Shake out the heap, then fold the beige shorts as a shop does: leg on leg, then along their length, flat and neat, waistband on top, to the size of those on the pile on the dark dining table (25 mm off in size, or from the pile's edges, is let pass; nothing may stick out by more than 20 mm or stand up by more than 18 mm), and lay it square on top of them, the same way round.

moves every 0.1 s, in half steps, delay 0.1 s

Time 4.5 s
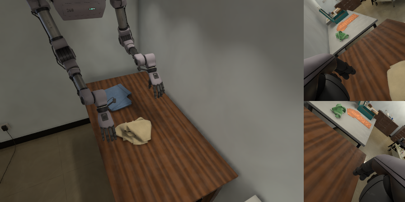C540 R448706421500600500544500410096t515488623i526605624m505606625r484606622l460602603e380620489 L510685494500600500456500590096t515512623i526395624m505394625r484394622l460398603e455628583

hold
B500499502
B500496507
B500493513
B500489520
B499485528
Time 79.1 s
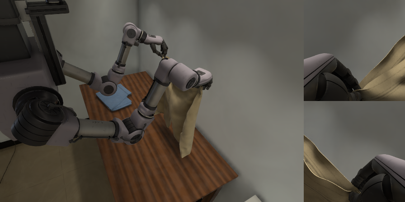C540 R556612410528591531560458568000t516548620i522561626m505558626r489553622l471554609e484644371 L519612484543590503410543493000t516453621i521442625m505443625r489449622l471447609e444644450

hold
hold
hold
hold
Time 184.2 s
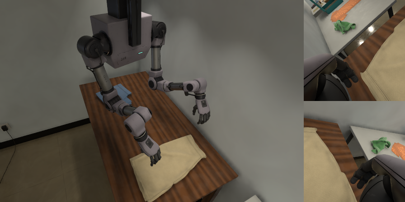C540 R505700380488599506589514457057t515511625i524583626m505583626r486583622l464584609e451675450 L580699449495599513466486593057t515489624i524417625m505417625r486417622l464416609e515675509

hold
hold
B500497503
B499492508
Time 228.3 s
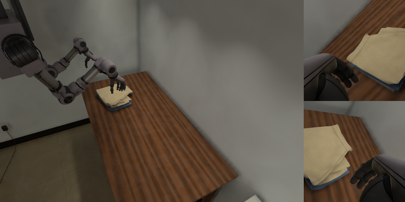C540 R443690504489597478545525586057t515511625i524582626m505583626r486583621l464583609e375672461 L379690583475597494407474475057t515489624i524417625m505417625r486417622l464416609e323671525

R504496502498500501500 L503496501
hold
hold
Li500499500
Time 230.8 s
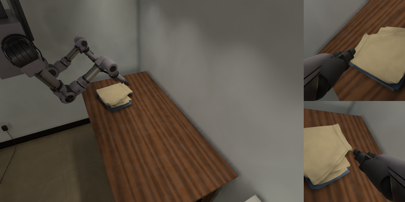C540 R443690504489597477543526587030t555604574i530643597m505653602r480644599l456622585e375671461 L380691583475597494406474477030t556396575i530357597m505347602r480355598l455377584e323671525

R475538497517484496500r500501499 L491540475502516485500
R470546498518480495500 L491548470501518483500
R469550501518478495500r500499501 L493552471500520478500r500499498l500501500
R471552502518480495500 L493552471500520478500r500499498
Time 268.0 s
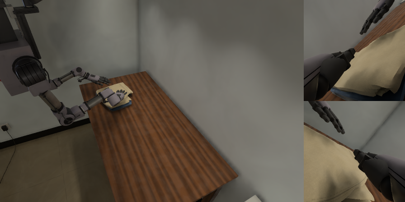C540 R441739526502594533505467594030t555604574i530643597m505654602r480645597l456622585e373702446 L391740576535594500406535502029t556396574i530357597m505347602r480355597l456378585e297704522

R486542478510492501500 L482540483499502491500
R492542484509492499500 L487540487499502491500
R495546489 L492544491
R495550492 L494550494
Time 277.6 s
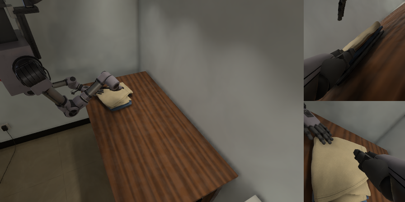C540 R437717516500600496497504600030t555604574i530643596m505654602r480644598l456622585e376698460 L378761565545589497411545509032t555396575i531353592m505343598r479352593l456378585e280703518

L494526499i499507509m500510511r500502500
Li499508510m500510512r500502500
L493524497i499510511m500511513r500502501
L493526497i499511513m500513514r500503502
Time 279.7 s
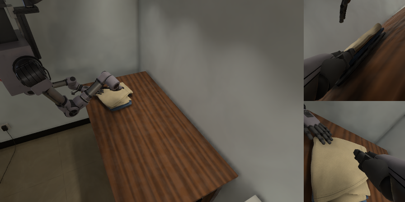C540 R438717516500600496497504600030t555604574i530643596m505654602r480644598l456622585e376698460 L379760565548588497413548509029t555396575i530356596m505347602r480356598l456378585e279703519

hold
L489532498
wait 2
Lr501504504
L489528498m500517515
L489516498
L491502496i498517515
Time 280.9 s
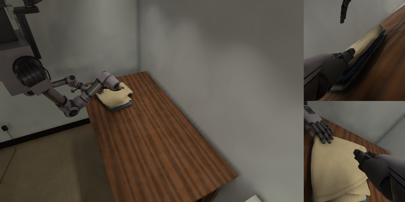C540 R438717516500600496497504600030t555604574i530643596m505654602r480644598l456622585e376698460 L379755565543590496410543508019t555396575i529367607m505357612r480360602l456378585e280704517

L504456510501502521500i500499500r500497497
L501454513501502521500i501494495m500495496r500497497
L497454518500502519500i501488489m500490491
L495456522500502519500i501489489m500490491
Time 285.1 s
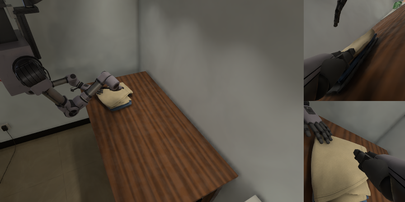C540 R437717516500600496497504600030t555604574i530643596m505654602r480644598l456622585e376698460 L377757563541591491411542518029t555396575i530357597m505346601r480355597l456378585e280703521

L494500494
L495500496
L496502498m500501501
hold
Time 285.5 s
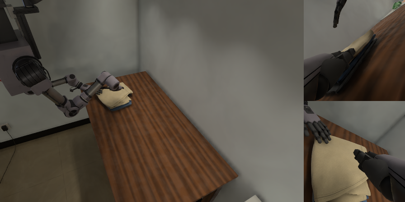C540 R437717516500600496497504600030t555604574i530643596m505654602r480644598l456622585e376698460 L376757562541591491411542518029t555396575i530357597m505346602r480355597l456378585e278703520

L499502498
Lr500501501
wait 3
L497500499
Lm500500499
Lm500500499
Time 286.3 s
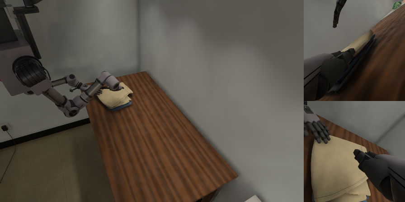C540 R437717516500600496497504600030t555604574i530643596m505654602r480644598l456622585e376698460 L376757562541591491411542518029t555396575i530357597m505347602r480355597l456378585e278703520

hold
Lm500500501
Lm500500501
L499502498
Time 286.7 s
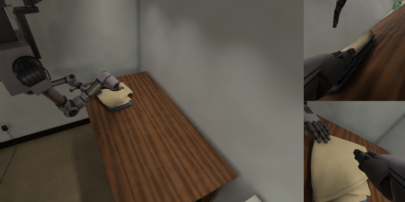C540 R437717516500600496497504600030t555604574i530643596m505654602r480644598l456622585e376698460 L376757562541591491411542518029t555396575i530357597m505346601r480355597l456378585e278703520

L499504498
L496506498
L495506496503500501500r500501501
L495506496
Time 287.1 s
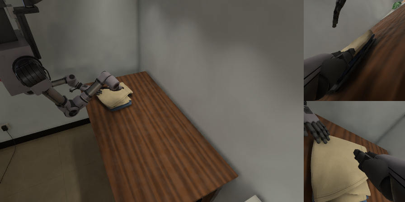C540 R438717516500600496497504600030t555604574i530643596m505654602r480644598l456622585e376698460 L375758562541591492411542519029t555396575i530357597m505346601r480355597l456378585e278703520

L497506495
hold
L496504498m500502502r500501502
L496504498
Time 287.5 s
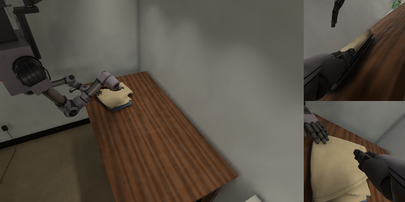C540 R438717516500600496497504600030t555604574i530643596m505654602r480644598l456622585e376698460 L375758562542591492411542519030t555396575i530357597m505346601r480355597l456378585e278703519

Lr500502503
Lm500502503
hold
Lm500503503
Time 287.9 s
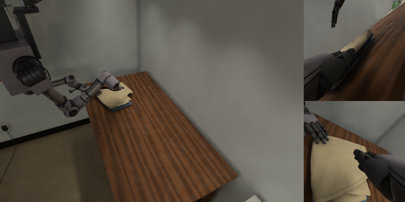C540 R438717516500600496497504600030t555604574i530643596m505654602r480644598l456622585e376698460 L375758561542590492411543519030t555396575i530357597m505345601r480354597l456378585e277703519

Lm500503503
L499506498m500503503r500503502
L496512498
L496514498r500502501
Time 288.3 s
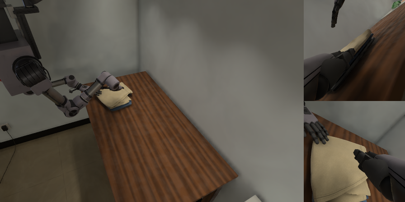C540 R438717516500600496497504600030t555604574i530643596m505654602r480644598l456622585e376698460 L375759561542590492412543519030t555396575i530357597m505346601r480355597l456378585e277703519

L496514498
L496514498m500505506
L496514498r501504505
L496516498m500506508
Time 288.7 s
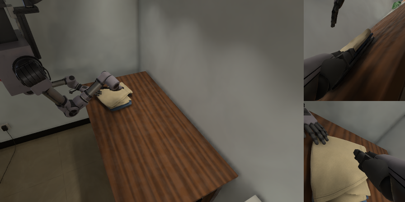C540 R438717516500600496497504600030t555604574i530643596m505654602r480644598l456622585e376698460 L375760561543590492412544519031t555396575i530356596m505344598r480353594l456378585e277703520

L496516498m500507509r501505506
L496516498i500502502m500509510r501506507
L496518498i500502503m500507508r501507508
Li500503503m500508509r501508509
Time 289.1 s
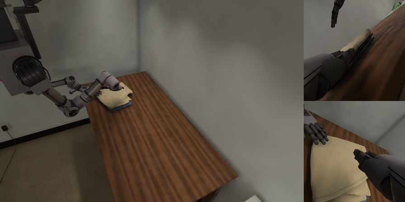C540 R438717516500600496497504600030t555604574i530643596m505654602r480644598l456622585e376698460 L375761562544589492413545519032t555396575i530356595m505343598r480353594l456378585e277703520

L493518497m500511512r501508510
L493518497m500512513r501509510
L493520497i500503504m500513513r501510511
Lm500513513r501510511
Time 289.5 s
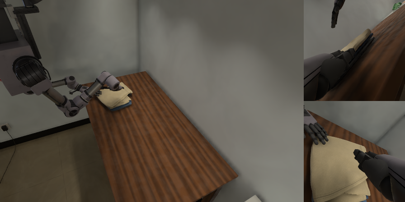C540 R438717516500600496497504600030t555604574i530643596m505654602r480644598l456622585e376698460 L375761562546589492413546519031t555396575i530356596m505344598r480353595l456378585e277703520

Li499504504m500514514r501510511
L493522497r501511512
Lm500515515
L491522496i499503504r501511512
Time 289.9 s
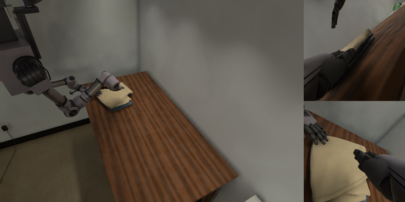C540 R438717516500600496497504600030t555604574i530643596m505654602r480644598l456622585e376698460 L376761562546588493414547519031t555396575i530356596m505344598r480353595l456378585e277703521

Lm500516516r502512512
hold
Li499504504m500517517r502513513
Lm500517517
hold
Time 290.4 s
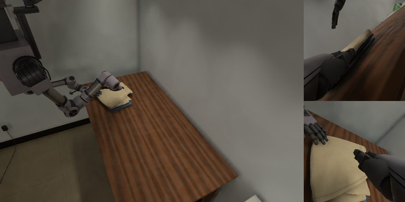C540 R438717516500600496497504600030t555604574i530643596m505654602r480644598l456622585e376698460 L376761562547588493414547519030t555396575i530357597m505345600r480354596l456378585e277703521

Lm500518517
hold
Lm500518517r502513513
Lm500519517
Li500502503
L491518496m500519517
L491508496m500519517
L492492495
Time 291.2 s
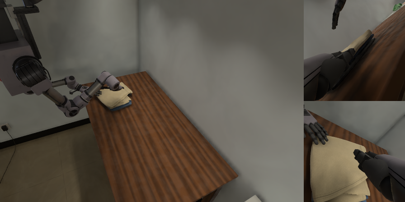C540 R438717516500600496497504600030t555604574i530643596m505654602r480644598l456622585e376698460 L376760562547588493414547519029t555396575i530358598m505347602r480356598l456378585e277703521

L493476497
L494466499499498513500i500499499m500514512r501508507
L497460502500498514500i500498497m500509507r501504503
L502456506501498516500m500504504
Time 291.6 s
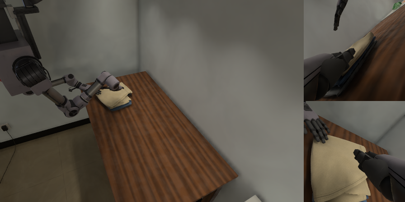C540 R437717516500600496496504600030t555604574i530643596m505654602r480644598l456622585e376698460 L375752561540591492411541518021t555396575i530358599m505361615r481366608l456378585e277703518

L506454513502496518500m500498499r499493493
L507454519500494519500i500499499m500491493r499491492
L506454525500494519500m500487488r499491491
L505456530501496516500m500488488r499495495
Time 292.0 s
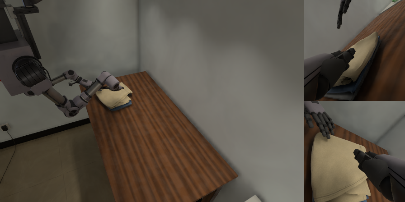C540 R437717516500600496497504600030t555604574i530643596m505654602r480644598l456622585e376698460 L375743565528596494405529515026t555396574i530357597m505354610r480358601l456378585e282704518

L505458535501496516500m500494493r500497497
L503464534502496515500m500497496
L504470528503498512500
L503482519501498509500m500499499
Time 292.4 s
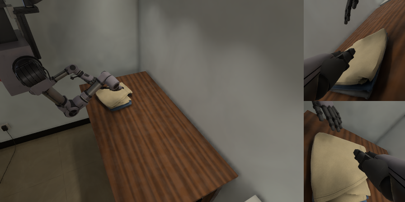C540 R437717516500600496497504600030t555604574i530643596m505654602r480644598l456622585e376698460 L376736572519598496403519513029t555396575i530357597m505347602r480355598l456378585e287704522

hold
hold
hold
hold
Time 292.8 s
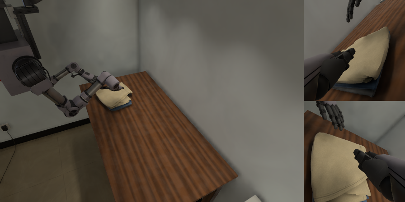C540 R437717516500600496496504600030t555604574i530643596m505654602r480644598l456622585e376698460 L376734573516599496402516513029t555396575i530357597m505346602r480355598l456378585e290704524

L508508505500502496500
L516516511499502491500
L525524517500502488500
L531530518499502487500
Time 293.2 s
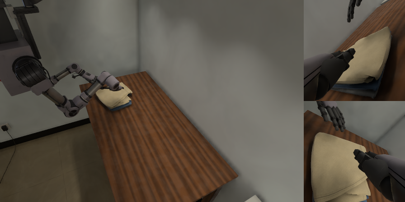C540 R437717516500600496497504600030t555604574i530643596m505654602r480644598l456622585e376698460 L378736575520598495403521514029t555396575i530357597m505346602r480355598l456378585e289704526

L533532519500502486500
L533532522499500484500
L532530520499500484500
L532532520499502484500
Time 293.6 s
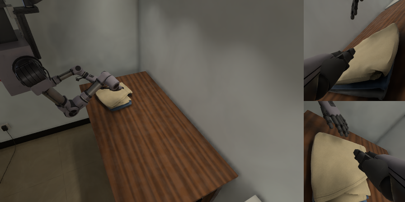C540 R437717516500600496497504600030t555604574i530643596m505654602r480644598l456622585e376698460 L386743579531595494406531514029t555396575i530357597m505346602r480355598l456378585e292703530

L532532520499502487500
L532532520499502487500
L530526517499502487500
L522520512500502488500
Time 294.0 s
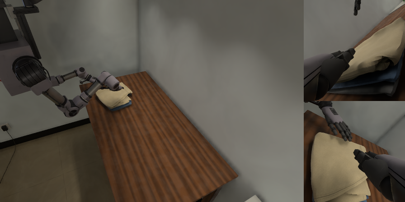C540 R437717516500600496497504600030t555604574i530643596m505654602r480644598l456622585e376698460 L393750583540591492410541515029t555396575i530357597m505346602r480355598l456378585e296702536

L512510507
hold
hold
hold
L503506501500498500500
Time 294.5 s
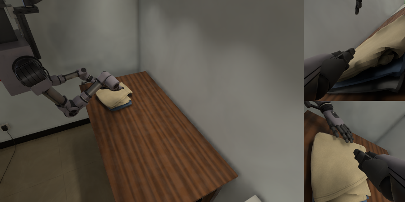C540 R437717516500600496497504600030t555604574i530643596m505654602r480644598l456622585e376698460 L396751584543590492412544516029t555396575i530357597m505346602r480355598l456378585e299701539

L507512503
L508514505501498502500
L509514506501496502500
L508514505
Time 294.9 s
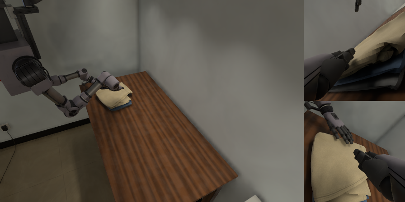C540 R437717516500600496497504600030t555604574i530643596m505654602r480644598l456622585e376698460 L397754585543590493411544515029t555396575i530357597m505346602r480355598l456378585e300701539

L506516506501496502500
L506514506
L506512506501498502500
L505508504
